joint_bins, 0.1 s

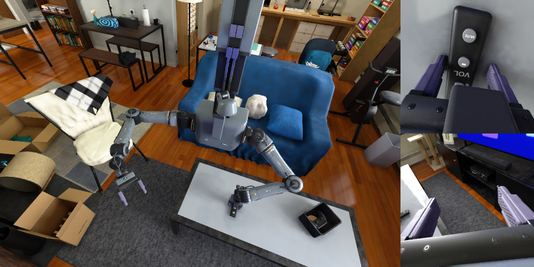R joints 92 80 -92 101 -21 32 -102, 588 -315 405, 55 78 -31, 82 -57 0, 94. L joints 61 55 -97 120 -70 -29 147, 309 243 13, 0 0 -100, -6 -100 0, 70. Torso joints 412. Base. Camera 851 68 1310, -66 -16 -74, -29 96 5

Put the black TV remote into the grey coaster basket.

128 128 128 128 128 128 128 255 128 128 128 128 128 128 128 82 128 128 128 128
